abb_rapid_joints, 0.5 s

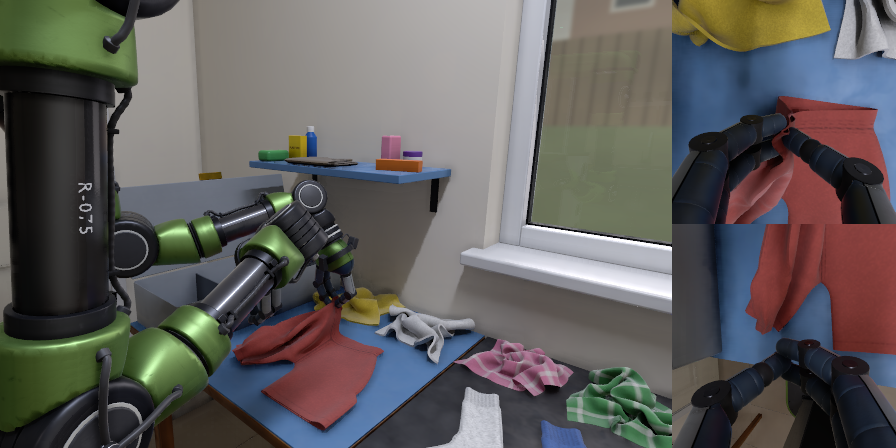R joints -13 -14 126 56 -85 104, 393 -16 139, 20 35 -92, 7 -94 -34, 0, tips 0 -3 143, 12 2 146, -12 3 146. L joints -23 22 83 25 -81 112, 606 -25 98, 21 13 -97, 3 -99 -13, 0, tips 0 7 143, 12 -7 145, -12 -7 145. Torso joints 640. Base. Camera -52 -588 467, 74 64 -22, 65 -76 1
T_ROB_R: MoveAbsJ [-12.6,-13.9,125.6,56.1,-84.5,104.1], vmax, fine, tool0;
T_ROB_R: g_MoveTo 0.0;
T_ROB_R: Set_thumb [0.0,-2.8,143.1];
T_ROB_R: Set_index [11.5,2.2,145.7];
T_ROB_R: Set_middle [-11.5,2.5,146.0];
T_ROB_L: MoveAbsJ [-23.3,22.2,83.3,25.1,-81.4,111.6], vmax, fine, tool0;
T_ROB_L: g_MoveTo 0.0;
T_ROB_L: Set_thumb [0.0,6.7,143.0];
T_ROB_L: Set_index [11.5,-6.8,145.0];
T_ROB_L: Set_middle [-11.5,-7.4,145.1];
Set_torso [640.0];
Set_base [0.0,0.0,0.0];

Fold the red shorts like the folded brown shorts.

T_ROB_R: MoveAbsJ [-20.1,-13.8,124.8,48.0,-76.1,111.5], vmax, fine, tool0;
T_ROB_R: g_MoveTo 13.1;
T_ROB_R: Set_thumb [0.0,-15.9,145.8];
T_ROB_R: Set_index [11.5,14.6,146.9];
T_ROB_R: Set_middle [-11.5,13.9,147.1];
T_ROB_L: MoveAbsJ [-22.4,21.8,83.7,27.5,-81.2,110.4], vmax, fine, tool0;
T_ROB_L: Set_thumb [0.0,-1.7,139.2];
T_ROB_L: Set_index [11.5,-0.1,142.3];
T_ROB_L: Set_middle [-11.5,0.6,141.9];
Set_base [0.2,-0.1,0.0];
